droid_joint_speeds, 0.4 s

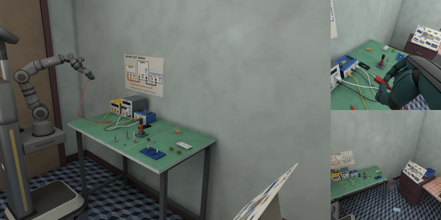R joints 21 -24 -2 99 -27 67 80, 361 -194 337, 50 -1 -87, 0 -100 1, 0, tips 15 29 90, 16 47 91, 6 38 52. Torso joints 404. Base. Camera -534 -1682 649, 71 63 -30, 67 -74 2

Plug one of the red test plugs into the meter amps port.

[0.01, -0.16, 0.20, 0.59, -0.08, 0.03, 0.18, 1.00, 0.000, 0.000, 0.000, 0.000, 0.000, 0.000, 0.000, 0.000, 0.000, 0.000, 0.000, 0.000, 0.000]
